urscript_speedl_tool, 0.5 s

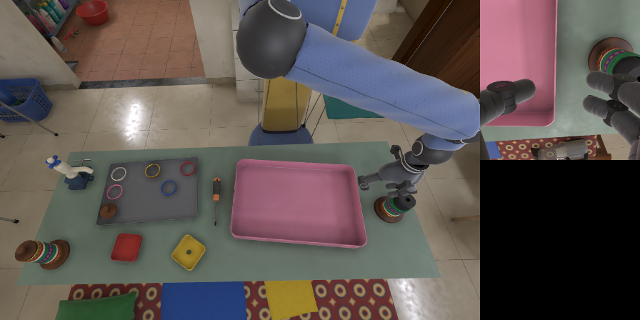R 446 728 270, 2 100 -1, 99 -2 -11, 54, tips 0 -39 167, 15 38 168, -15 38 168. Base. Camera 914, -3 88 48, 100 4 0

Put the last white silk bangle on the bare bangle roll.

speedl(in_tool([0.008, -0.242, -0.004, 0.01, 0.00, 0.15]), a=5)
rq_move(161)
set_thumb([0.000, 0.000, -0.005])
set_index([0.000, 0.001, -0.003])
set_middle([0.000, 0.000, -0.003])
set_base([0.000, 0.000, 0.000])
